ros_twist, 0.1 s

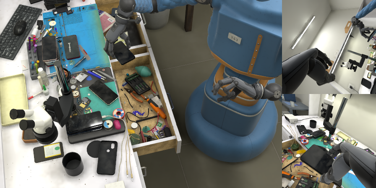R 441 -485 172, 6 28 -96, 89 -46 -7, 67, tips 17 5 124, 27 89 125, 6 88 125, -14 43 56. L 513 30 296, 76 -55 -34, 7 59 -80, 26, tips 17 -26 124, 25 -68 124, 6 -68 125, -13 -40 66. Camera 1419 277 1709, -45 -30 -84, -52 85 -3

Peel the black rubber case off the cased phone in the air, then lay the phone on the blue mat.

right_twist: {linear: {x: -0.084, y: -0.221, z: -0.021}, angular: {x: -0.27, y: 0.09, z: -0.27}}
right_gripper: {position: 0.053}
right_thumb: {thumb_x: 0.000, thumb_y: 0.000, thumb_z: 0.000}
right_index: {index_x: 0.000, index_y: 0.000, index_z: 0.000}
right_middle: {middle_x: 0.000, middle_y: 0.000, middle_z: 0.000}
right_ring: {ring_x: 0.000, ring_y: 0.000, ring_z: 0.000}
left_twist: {linear: {x: -0.005, y: 0.047, z: -0.004}, angular: {x: 0.00, y: 0.00, z: 0.00}}
left_gripper: {position: 0.026}
left_thumb: {thumb_x: 0.000, thumb_y: 0.000, thumb_z: 0.000}
left_index: {index_x: 0.000, index_y: 0.000, index_z: 0.000}
left_middle: {middle_x: 0.000, middle_y: 0.000, middle_z: 0.000}
left_ring: {ring_x: 0.000, ring_y: 0.000, ring_z: 0.000}
